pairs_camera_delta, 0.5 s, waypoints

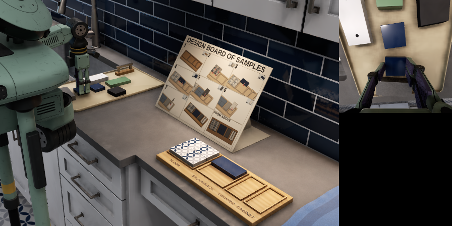R -360 -108 1786, -2 89 46, 56 40 -73, 49. Base. Camera 1681, 3 -89 -46

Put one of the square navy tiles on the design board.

position x=+45 y=-32 z=-73 rotation rx=+0.1 ry=+0.0 rz=+0.0 grip=-10 | base forward=+0 left=+0 turn_left=+0.0
